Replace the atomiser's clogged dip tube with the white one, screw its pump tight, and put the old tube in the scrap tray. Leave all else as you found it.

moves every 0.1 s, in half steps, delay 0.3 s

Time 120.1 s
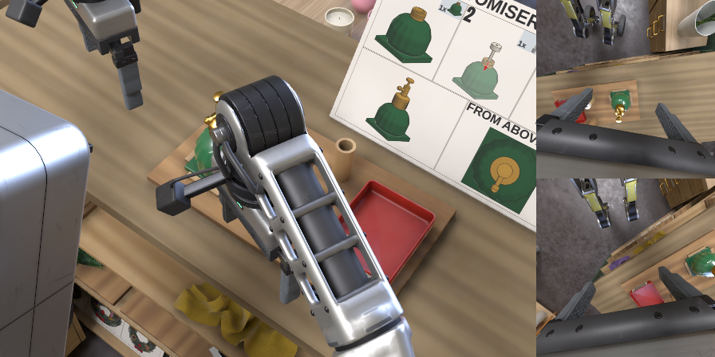C553 R500659347500600500446500584110e528637290 L454646403500600500446500584110e388621400

hold
B500500495
B499500483
B497500467
R501500498 L501500498 B495500452
L501500498 B494500440
R501500498 L503500499 B494500434
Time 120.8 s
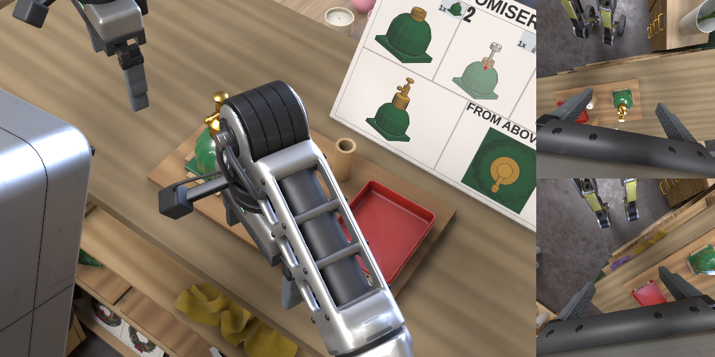C553 R502659344500600500451500587110e527637284 L459646402500600500451500587110e393621402

R501500498 B494501432
B495501435
B495500442
B496500454
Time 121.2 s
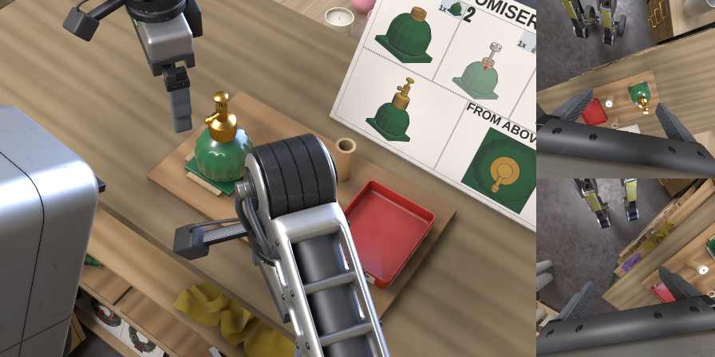C553 R507659327500600500468500595110e521637264 L477646393500600500468500595110e412621406

B497500468
L497500501 B499500484
R500500504 L496500502
hold
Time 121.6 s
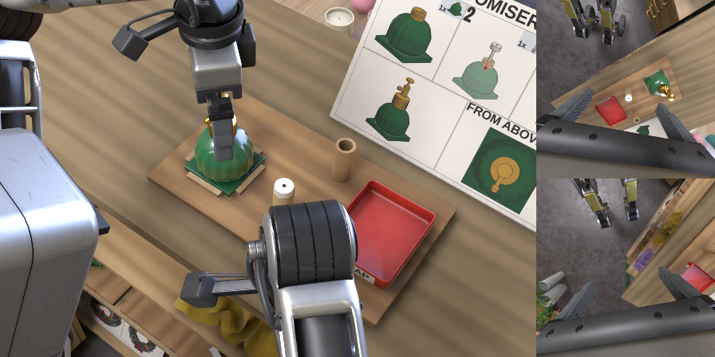C553 R509659315500600500482500598110e513637251 L488646384500600500483500598110e426621406

hold
hold
hold
L498508518500498500462
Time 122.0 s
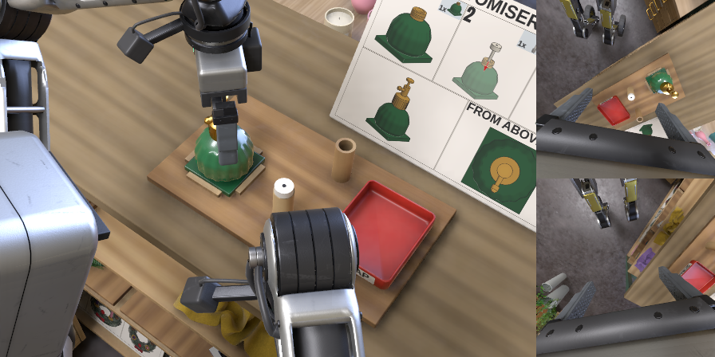C553 R509659315500600500483500599110e513637251 L488646384500600500483500599110e427621407

L495518537500494500500
L493530564500488500500
L490538583500484500500e475534524
L491542593500484500500e472534522
L490542595500484500500e474530519
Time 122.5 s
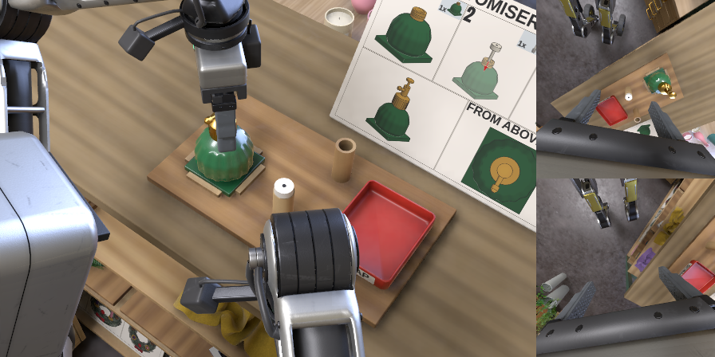C553 R509659315500600500483500599110e513637251 L488648390500600500480500598072e425625410

L490544595500482500500e478530517
L489544592502484501500e479522510
L492546576502488501500e486522510
L495544553503490499500e489528514
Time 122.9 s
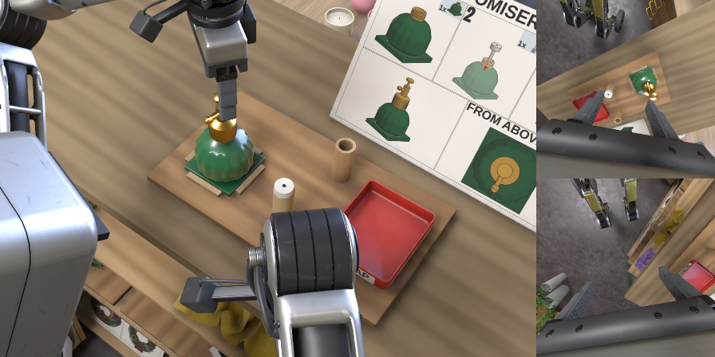C553 R509659315500600500483500599110e513637251 L486658410500600499468501595072e419633415

L497540531e491528514
L499532513
L501518503500498500500
hold
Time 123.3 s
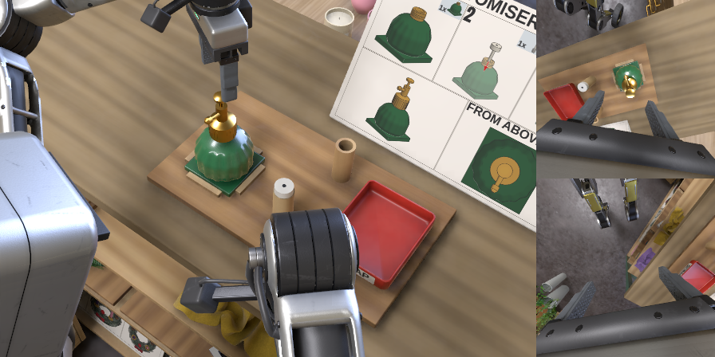C553 R509659315500600500483500599110e513637251 L484668425500600500460500591072e417638418

L500500500500500500500
hold
hold
hold
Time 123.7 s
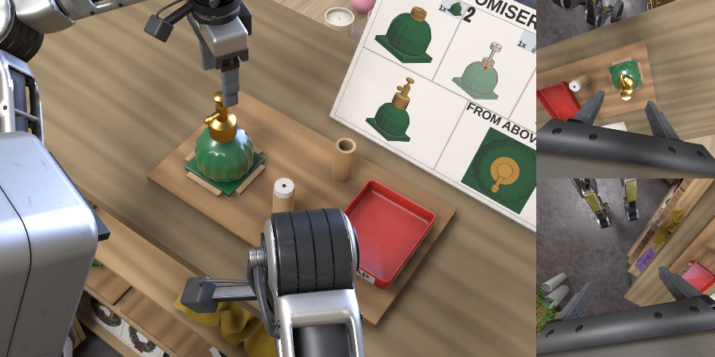C553 R509659315500600500483500599110e513637251 L484671426500600500459500591072e417640418

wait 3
L500518500
L500540500
L500566500e488530511
L500582500500500500490e485528509
L500578500e489530510
L500562500
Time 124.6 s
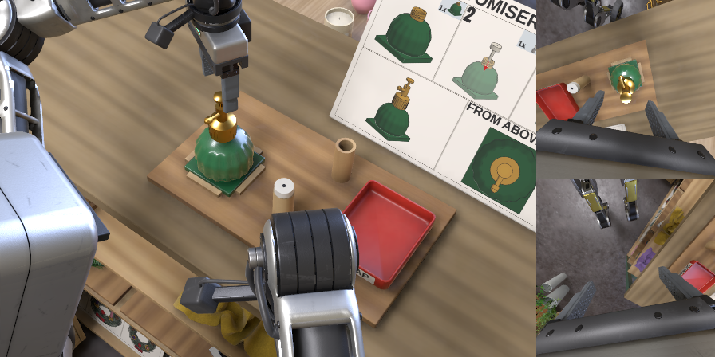C553 R509659315500600500483500599110e513637251 L484677426500600500459500591072e415644420

L500542500
L500526500
L500514500
hold
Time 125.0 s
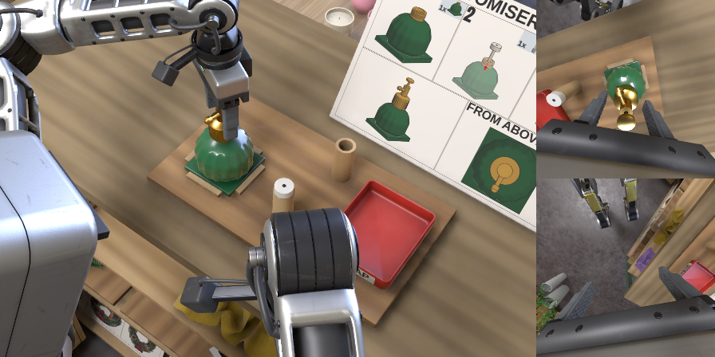C553 R509659315500600500483500599110e513637250 L484693426500600500459500591062e413650422

hold
L500500500500500500460
L500500500500500500460
L500500500500500500460
